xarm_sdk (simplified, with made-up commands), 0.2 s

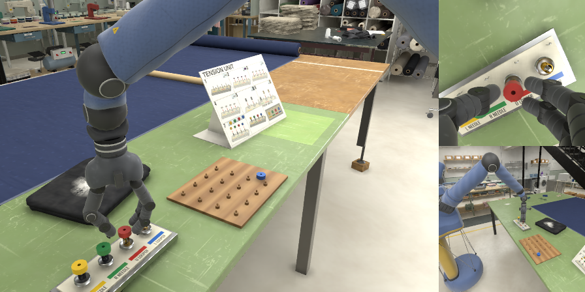R 770 -494 937, -1 0 -100, -70 -72 0, 30, tips 0 -27 177, 15 26 178, -15 25 178. Base. Camera 358 16 1422, 31 -85 -43, -94 -35 0
arm.set_servo_cartesian([769.9, -494.3, 937.3, 179.8, 0.3, -44.2])
arm.set_gripper_position(167)
arm.move_thumb(0.0, -26.9, 176.6)
arm.move_index(15.2, 25.7, 177.7)
arm.move_middle(-15.2, 25.2, 177.7)
base.move(0.0, 0.0, 0.0)

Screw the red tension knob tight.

arm.set_servo_cartesian([769.5, -493.4, 938.5, 180.2, 0.1, -18.7])
arm.move_index(15.2, 25.8, 177.7)
arm.move_middle(-15.2, 24.5, 177.7)
